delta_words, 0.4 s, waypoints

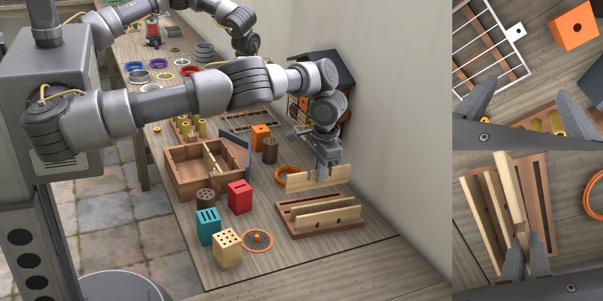R 248 660 900, 0 100 0, -27 0 96, 7. L 63 637 1327, 0 100 0, -41 0 -91, 76. Base. Camera 1585, 0 54 84, 100 0 0

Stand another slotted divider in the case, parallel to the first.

R left 55 up 35 away 25 ccw 14 close 7 L right 0 B500500500
